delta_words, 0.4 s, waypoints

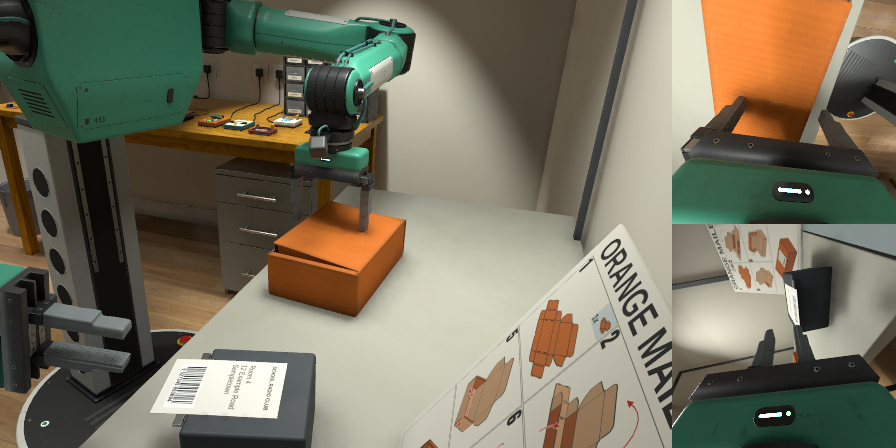R -203 303 402, 99 15 -3, -15 99 -2, 28. L -1 325 788, 0 100 0, -92 0 38, 109. Base. Camera 1213, 1 39 92, 100 -3 0

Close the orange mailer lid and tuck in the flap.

R left 4 near 8 tipaway 1 tipright 1 L left 3 down 13 away 1 tipaway 0 close 1
